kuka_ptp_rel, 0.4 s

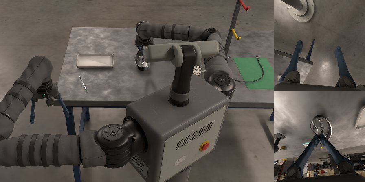R joints 95 47 -99 84 95 -97 115, 679 -395 101, 33 -33 -88, 70 71 0, 0. L joints 87 63 -70 120 146 -133 86, 430 300 177, 0 0 -100, 35 94 0, 124. Camera -491 585 1090, 60 -48 -64, -60 -80 4

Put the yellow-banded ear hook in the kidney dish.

R: PTP_REL {A1 -1.32, A2 -0.87, A3 0.13, A4 -2.20, A5 -1.27, A6 1.73, A7 -1.46}
R: GRIP(0.0)
L: PTP_REL {A1 -0.01, A2 -0.05, A3 -0.01, A4 -0.07, A5 -0.01, A6 -0.02, A7 -0.01}
